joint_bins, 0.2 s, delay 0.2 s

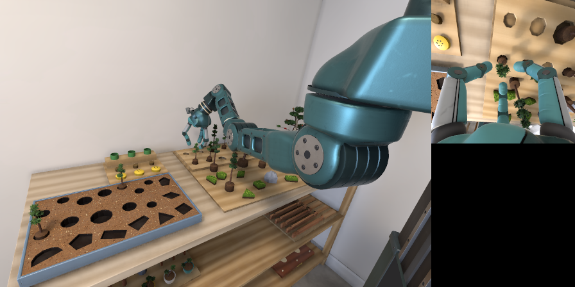R joints 41 67 50 43 -102 108, 592 -344 123, 11 -6 -99, -72 -69 -4, 46, tips 0 -32 153, 27 16 153, -27 16 153. Torso joints 583. Base. Camera 94 365 477, 46 -81 -37, -84 -53 10

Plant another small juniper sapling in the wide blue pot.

128 122 125 127 135 122 29 128 134 128 123 125 128 132 125 128 128 128 128 128
